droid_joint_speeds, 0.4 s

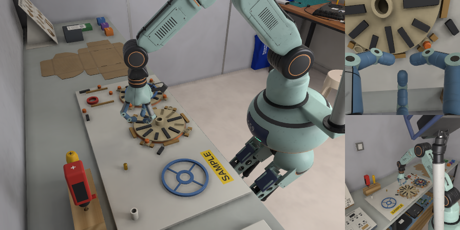R joints 6 28 94 2 48 -67, 504 -54 85, 0 0 -100, 50 87 0, 27, tips 0 -22 132, 18 10 132, -18 11 132. Torso joints 224. Base. Camera 639 704 678, -25 -76 -60, -95 32 0

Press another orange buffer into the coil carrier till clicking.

[0.00, 0.00, 0.00, 0.00, 0.00, 0.00, 0.81, 0.000, 0.000, 0.000, 0.000, 0.000, 0.000, 0.000, 0.000, 0.000, 0.000, 0.014, -0.139, -0.003]
